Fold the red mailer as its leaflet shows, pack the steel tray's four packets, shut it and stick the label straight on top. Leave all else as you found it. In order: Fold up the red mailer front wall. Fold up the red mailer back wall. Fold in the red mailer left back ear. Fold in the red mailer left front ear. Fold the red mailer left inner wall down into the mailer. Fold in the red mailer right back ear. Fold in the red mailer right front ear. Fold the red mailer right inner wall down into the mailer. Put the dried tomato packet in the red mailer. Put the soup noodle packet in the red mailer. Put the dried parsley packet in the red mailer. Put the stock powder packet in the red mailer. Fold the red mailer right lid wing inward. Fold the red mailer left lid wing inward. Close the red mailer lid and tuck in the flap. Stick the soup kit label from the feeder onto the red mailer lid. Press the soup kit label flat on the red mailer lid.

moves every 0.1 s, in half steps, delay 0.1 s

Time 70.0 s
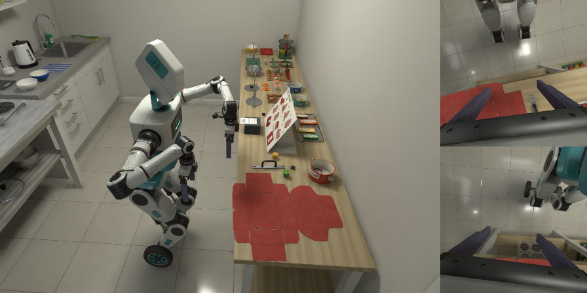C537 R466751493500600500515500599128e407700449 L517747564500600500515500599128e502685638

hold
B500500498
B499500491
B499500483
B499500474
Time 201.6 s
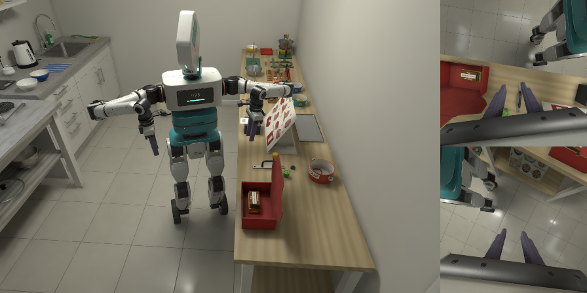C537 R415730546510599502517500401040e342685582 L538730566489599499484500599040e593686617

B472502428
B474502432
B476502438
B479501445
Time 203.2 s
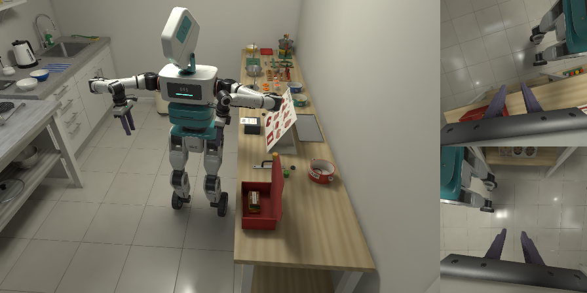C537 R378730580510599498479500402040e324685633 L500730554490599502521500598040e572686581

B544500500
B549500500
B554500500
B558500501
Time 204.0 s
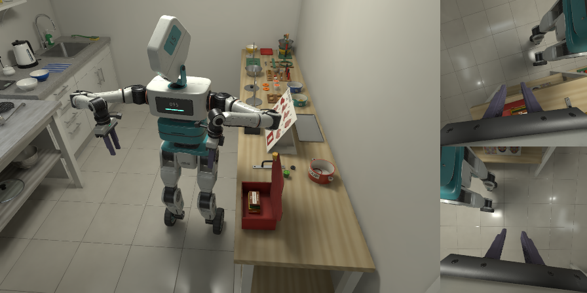C537 R369730537510599498479500402040e315685592 L491730511490599502521500598040e563686539

B571500500
B572500500
B572500501
B571500501
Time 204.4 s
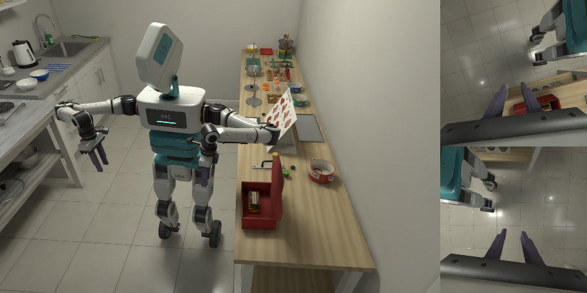C537 R363730506510599498479500402040e308685561 L485730480490599502521500598040e557686509

B570500500
B568500500
B566500500
B563500501
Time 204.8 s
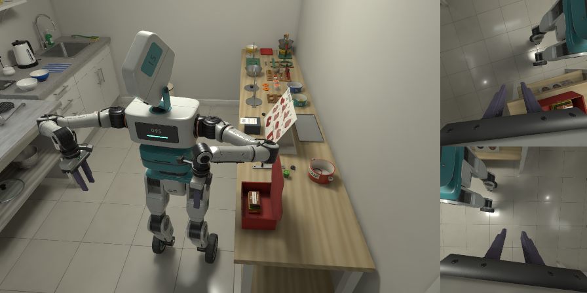C537 R356730472510599498479500402040e301685523 L478730446490599502521500598040e549686471

B560500501
B555500500
B551500500
B546500500
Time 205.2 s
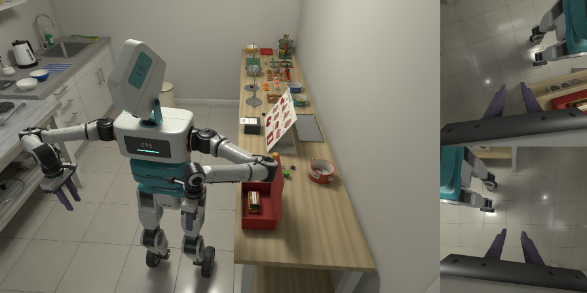C537 R350730446510599498480500402040e296685499 L473730421490599503521500598040e544686447

B541500500
B535500500
B529500500
B523500500
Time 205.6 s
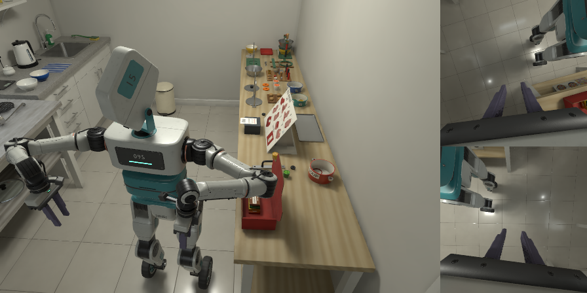C537 R347730429510599498480500402040e292685483 L469730404490599503521500598040e541686432

B517500500
B510500500
B503500501
L500498503 B500500504
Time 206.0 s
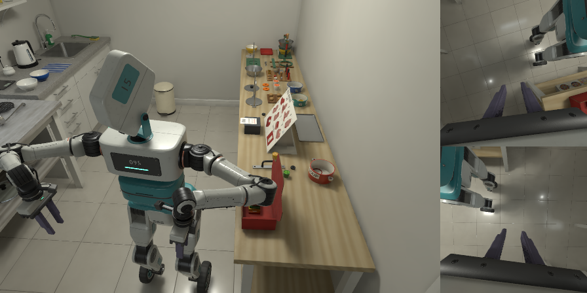C537 R346730423510599498480500402040e291685478 L468730398490599503521500598040e540686427

B500500509
B500500515
B500500522
L502500501500498500500 B500500528
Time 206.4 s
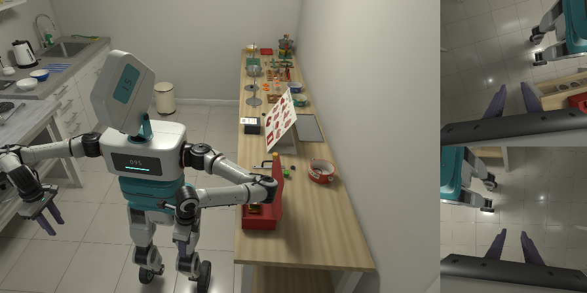C537 R348730421510599498482500402040e292685475 L471730399490599502518500598040e542686430

B500500534
R501500498 B500500539
B501500544
B501500549
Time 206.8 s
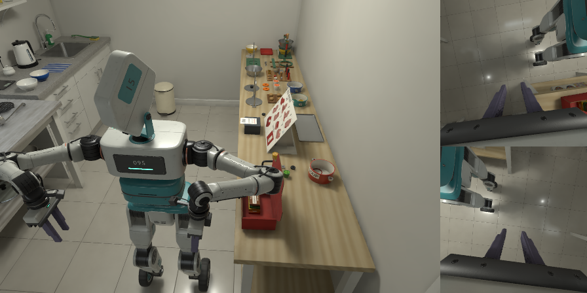C537 R357730414510599499492500400040e296685462 L481730405490599501507500600040e549686442

B500500555
L502500501 B499500559
B500500563
B500500567
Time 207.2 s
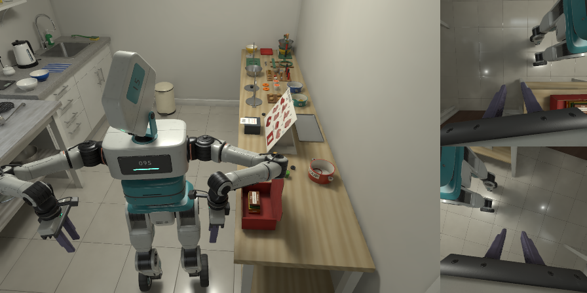C537 R375730402510599501511500401040e308685435 L499730417489599499488500599040e559686470

B500500571
B500500574
R502500501 B500500577
B500500579
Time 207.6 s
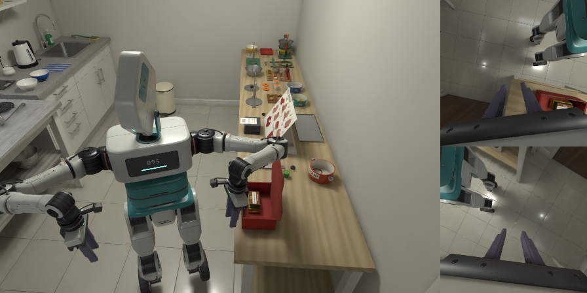C537 R395730394510599503530500405040e321685416 L514730432490599497470500595040e563686492

B500500581
B500500583
B500500584
B500500584
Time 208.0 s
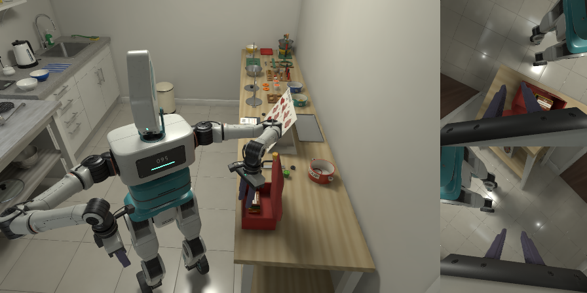C537 R423730390509599506552500415040e346685392 L529730456491599494447500585040e562686527

B500500584
B500500584
B500500583
B500500582
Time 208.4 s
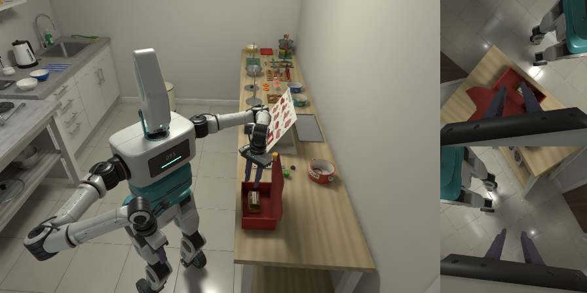C537 R453730393507599508573500431040e377685376 L538730484493599492427500568040e551686561

B500500580
B500500578
B500500575
B500500572
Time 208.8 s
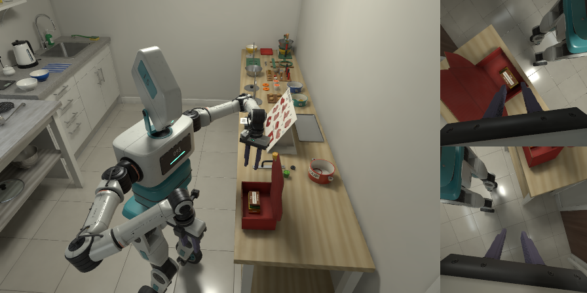C537 R479730403505599509587500451040e410685368 L540730512495599491412500548040e533686590

B500500569
B500500565
B500500561
B500500557
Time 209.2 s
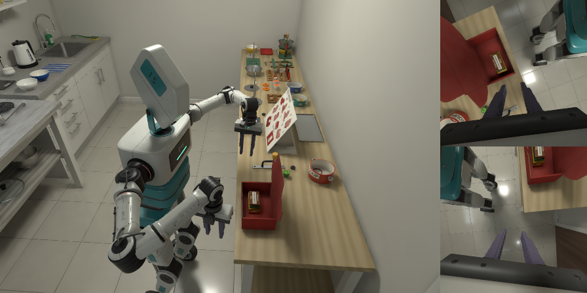C537 R501730418502599510596500473040e446685368 L534730539497599490404500526040e508686614

B500500552
B500500547
B500500542
R498500499 L501500498 B500500536
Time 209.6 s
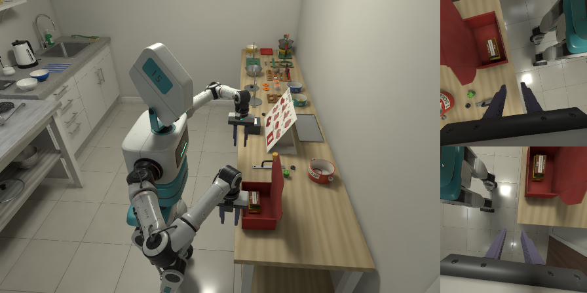C537 R514730431501599510599500488040e466685372 L528730555499599489401500511040e491686625

B500500530
B500500524
R501500498 B500500518
B500500512
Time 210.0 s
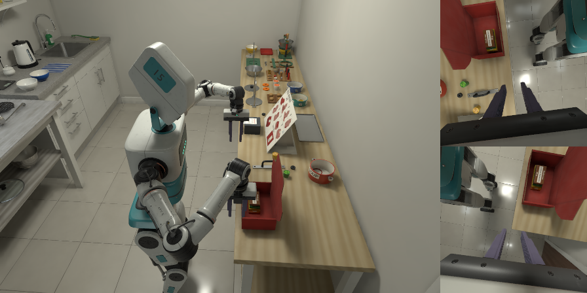C537 R519730438500599510600500496040e474685375 L523730563500599489400500503040e483686629

R500500497 L501500498 B500500506
R498500499
hold
hold
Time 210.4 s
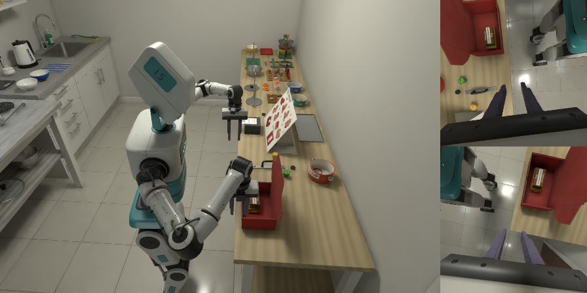C537 R520730440500599510600500499040e477685376 L522730565500599489400500501040e480686630

hold
R500504500 L500504500
R500518500e500518500 L500518500e500518500
R500534500e500534500 L500534500e500534500
R500546500e500542500 L500546500e497542500
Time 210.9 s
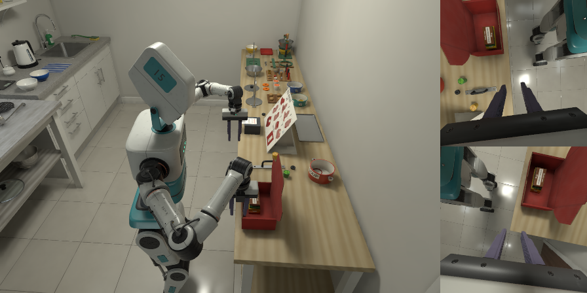C537 R520733440500599510600500499040e477689376 L522733565500599490400500501040e480690630

R500552500e498546499 L500552500e496546502
R500548500e500548500 L500550500e500548500
R500544500e500546500 L500546500e500546500
R500542500e500544500 L500542500e500544500
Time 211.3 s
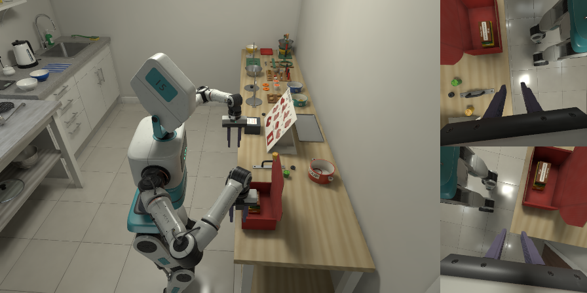C537 R520743440500599510600500499040e476697376 L522743565500599489400500501040e480698630

R500542500e500544500 L500540500e500544500
R500534500e502540501 L500534500e501540498
R500522500e502528501 L500520500e504530498
Le500510500
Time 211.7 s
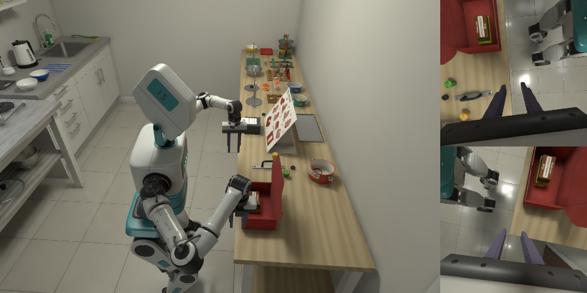C537 R520752440500599510600500499040e477707376 L522752565500599489400500501040e480707630

L500502500
R500500500
hold
hold
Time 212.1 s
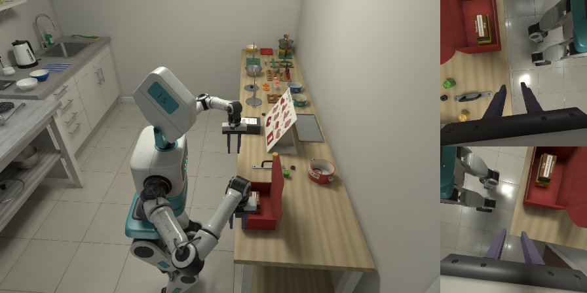C537 R520752440500599510600500499040e477708376 L522753565500599489400500501040e480708630

R546492498496502499500 L547492487503502500500
R588482497493502500500 L593484473507502500500
R607482498492502501500e566476552 L612482467509504501500e586476429
R606482497490504500500e559460555 L609480468508504499500e574462425
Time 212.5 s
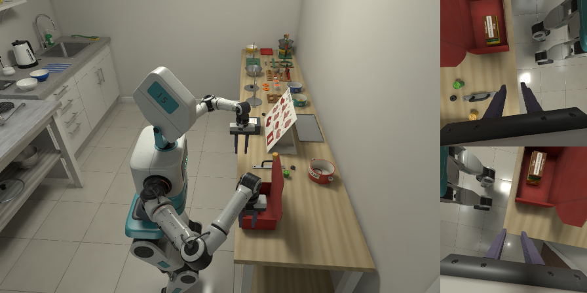C537 R536750440499600506600501497040e487706384 L538750560498600493400499503040e493706620

R603478500490504497500e557462561 L608480469510502497500e566456419
R604482506491502499500e555464567 L609482468510502497500e556454412
R602490516e551464573 L610486463507502497500e555466404
R592492529498502496500 L602488458e552480397
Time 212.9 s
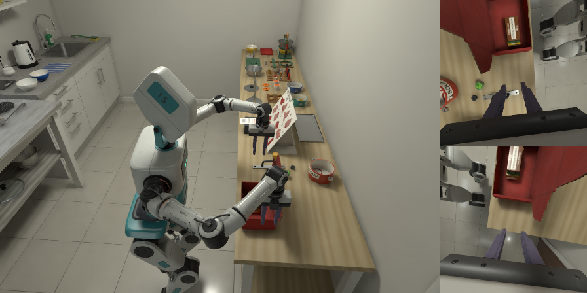C537 R555746440498600501600502495040e497699394 L559746554499600499400499504040e503698606

R567496548 L574496442
R540500564 L544500428
R520502576 L518502420
R507502576498500499460 L506502420501500496460
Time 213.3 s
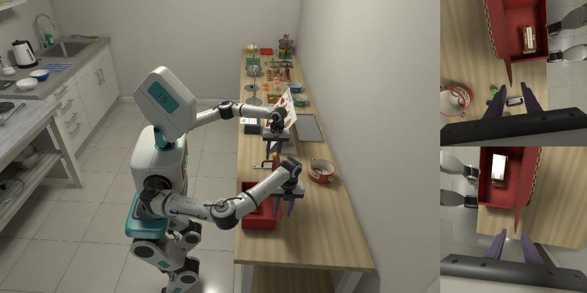C537 R568745452499600500600501495040e506696410 L572745540499600500400499505040e512695584

R502502548 L500502448
hold
L500500500500500500500
R500500500
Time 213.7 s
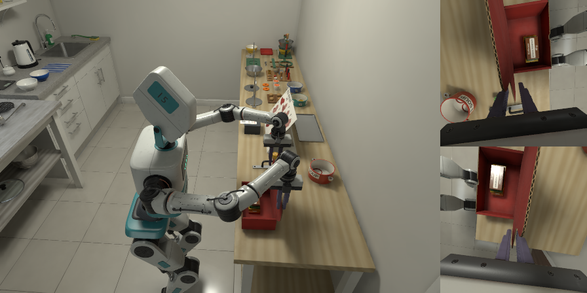C537 R568746460500600499600500495002e509695418 L572746531500600500400500505007e514695576

hold
R499500502501506498500 L497500500500494500500
R489500502501536498500 L488500499500464500500
R479500505501568498500 L480500498500432500500
